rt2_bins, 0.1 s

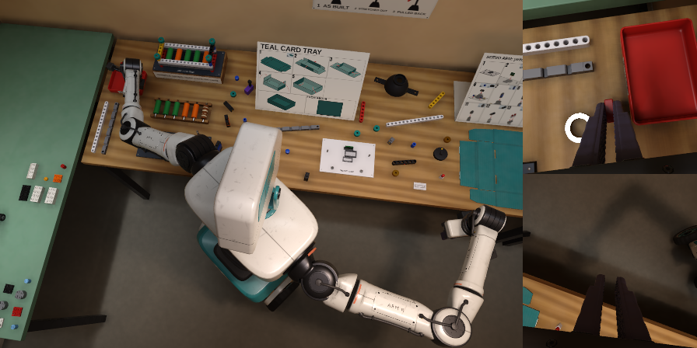R 470 -440 239, 0 -1 -100, -79 62 0, 16. L 74 822 44, -22 27 -94, 78 63 0, 11. Base. Camera -59 -203 1524, 18 25 -95, 72 -69 -4

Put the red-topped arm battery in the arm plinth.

0 128 128 128 128 128 128 224 131 123 139 126 127 123 254 128 128 128
